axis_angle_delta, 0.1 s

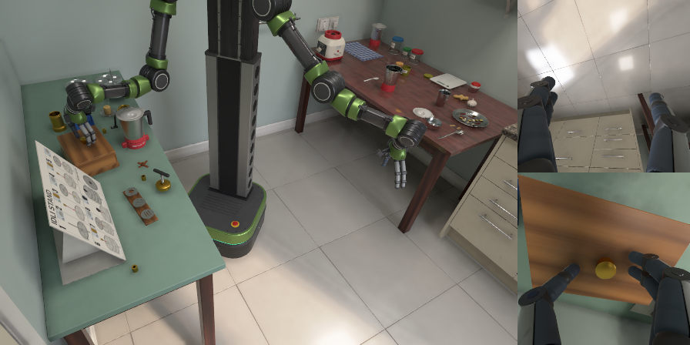R 485 -432 109, 1 2 -100, 24 97 3, 68, tips 0 -43 146, 12 42 146, -12 42 147. L 229 820 126, 6 13 -99, -89 -44 -11, 126, tips 0 75 145, 12 -74 147, -12 -74 147. Base. Camera 1406 594 1012, -73 -20 -66, -32 95 6

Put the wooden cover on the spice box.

right position: 0.0 0.0 0.7; gripper: 6.9; thumb: 0.0 0.0 0.0; index: 0.0 0.1 0.0; middle: 0.0 0.0 0.0
left position: 0.0 0.0 0.0
base: 0.0 0.0 0.0
